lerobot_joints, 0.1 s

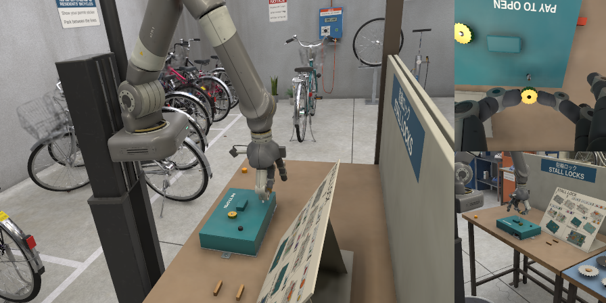R joints 26 28 8 130 -11 24 -98, 454 -120 90, 5 2 -100, 21 98 3, 21, tips 0 -25 158, 30 100 173, 0 19 160, -30 100 173. Torso joints 852. Base. Camera 490 -1008 599, -15 91 -38, 99 12 -10
{"j1.pos": 26.0, "j2.pos": 27.5, "j3.pos": 8.3, "j4.pos": 130.0, "j5.pos": -10.8, "j6.pos": 23.8, "j7.pos": -97.8, "grip.pos": 14, "thumb_x.pos": 0.0, "thumb_y.pos": -25.1, "thumb_z.pos": 157.7, "index_x.pos": 30.3, "index_y.pos": 100.5, "index_z.pos": 173.1, "middle_x.pos": 0.0, "middle_y.pos": 19.4, "middle_z.pos": 160.1, "ring_x.pos": -30.3, "ring_y.pos": 100.4, "ring_z.pos": 173.3, "t1.pos": 852.1, "forward.pos": 0.0, "left.pos": 0.0, "turn_left.pos": 0.0}

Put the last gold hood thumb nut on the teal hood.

{"j1.pos": 25.7, "j2.pos": 27.6, "j3.pos": 7.8, "j4.pos": 131.9, "j5.pos": -10.7, "j6.pos": 21.6, "j7.pos": -96.8, "grip.pos": 4, "thumb_x.pos": 0.0, "thumb_y.pos": -22.1, "thumb_z.pos": 156.5, "index_x.pos": 30.3, "index_y.pos": 100.6, "index_z.pos": 173.0, "middle_x.pos": 0.0, "middle_y.pos": 15.0, "middle_z.pos": 158.3, "ring_x.pos": -30.3, "ring_y.pos": 100.5, "ring_z.pos": 173.3, "t1.pos": 852.1, "forward.pos": 0.0, "left.pos": 0.0, "turn_left.pos": 0.0}
